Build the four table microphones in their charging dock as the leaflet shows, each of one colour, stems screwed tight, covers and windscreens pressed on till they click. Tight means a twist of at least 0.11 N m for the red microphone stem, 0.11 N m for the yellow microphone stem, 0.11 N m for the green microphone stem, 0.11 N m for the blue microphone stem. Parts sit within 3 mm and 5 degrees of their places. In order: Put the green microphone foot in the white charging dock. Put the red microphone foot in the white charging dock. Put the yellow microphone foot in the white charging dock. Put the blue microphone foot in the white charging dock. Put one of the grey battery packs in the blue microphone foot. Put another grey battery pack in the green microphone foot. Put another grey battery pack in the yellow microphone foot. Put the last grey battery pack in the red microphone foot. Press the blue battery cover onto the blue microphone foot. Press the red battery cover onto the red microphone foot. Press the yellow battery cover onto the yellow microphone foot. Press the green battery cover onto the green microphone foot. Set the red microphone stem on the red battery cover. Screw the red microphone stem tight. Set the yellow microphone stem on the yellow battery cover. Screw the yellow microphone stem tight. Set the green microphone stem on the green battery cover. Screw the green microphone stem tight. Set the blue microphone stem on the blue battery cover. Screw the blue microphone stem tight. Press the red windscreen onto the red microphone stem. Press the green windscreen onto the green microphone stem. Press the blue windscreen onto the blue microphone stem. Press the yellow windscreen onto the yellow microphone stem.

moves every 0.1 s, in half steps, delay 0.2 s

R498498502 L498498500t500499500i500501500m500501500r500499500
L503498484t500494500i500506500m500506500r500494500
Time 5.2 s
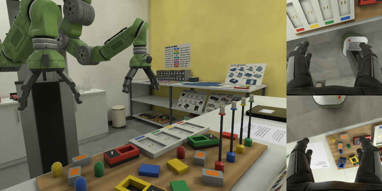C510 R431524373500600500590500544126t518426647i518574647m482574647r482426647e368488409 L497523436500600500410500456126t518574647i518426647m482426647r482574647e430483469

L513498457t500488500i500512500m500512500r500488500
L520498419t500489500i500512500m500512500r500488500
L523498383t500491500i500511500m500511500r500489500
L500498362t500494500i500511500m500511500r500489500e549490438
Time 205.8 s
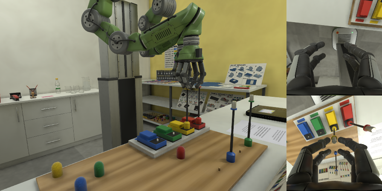C510 R546519415499600500581500559018t518483646i518517646m482517646r482483646e478472444 L556516493500600500428500430049t518533647i518468647m482468647r482532647e509470551

R505498518500376498500
R500498520500376500500
R496500520498378500500
R495500518500378500500
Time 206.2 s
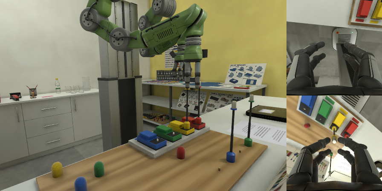C510 R548519418499600500495500600018t518483646i518517646m482517646r482483646e477468445 L556516493500600500428500430049t518533647i518468647m482468647r482532647e509470551

R491500515500378500500e485494507
R487498515500378500500e483504507
R483498513500378500500e481506507
R481500507500378500500e481504507
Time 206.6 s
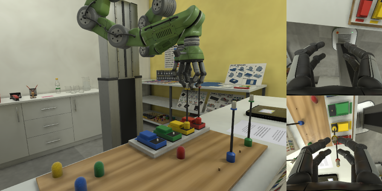C510 R547519422500600500421500561017t518483646i518517646m482517646r482483646e475467446 L556516493500600500428500430049t518533647i518468647m482468647r482532647e509471551

R480500502500376500500e482504505 Le498494502
R480500498500378500500e484502505
R480498496500378500500e486500505
R483500493500376500500e488500503
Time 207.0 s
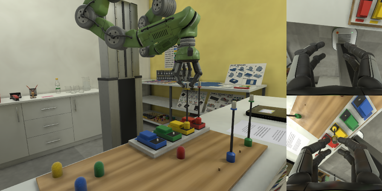C510 R544518423500600500401500489017t518483646i518517646m482517646r482483646e471467447 L556516493500600500428500430049t518533647i518468647m482468647r482532647e509470551

R485500489500376500500e492498501
R487500483500376500500e496500502
R491500481500378500500e498494500 Le500502500
R495500484500386500500e502498498
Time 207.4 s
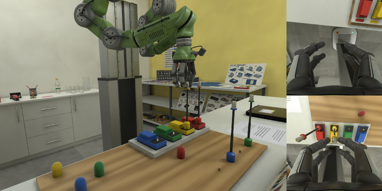C510 R540518421500600500454500411017t518483646i518517646m482517646r482483646e469467448 L556516493500600500428500430049t518533647i518468647m482468647r482532647e509470551

R499500490500426500500
R498500496498470500500
hold
R498500502500500500500
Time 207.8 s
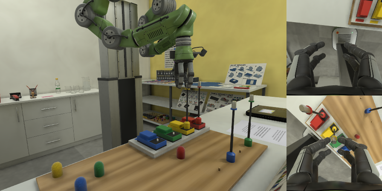C510 R539519418500600500507500400017t518483646i518517646m482517646r482483646e469467447 L556516493500600500428500430049t518533647i518468647m482468647r482532647e509470551

Rt500502500i500498500m500498500r500502500
R500500500t500504500i500496500m500496500r500504500
R500498500500502500500t500504500i500496500r500504500
Rt500504500i500495500m500496500r500505500
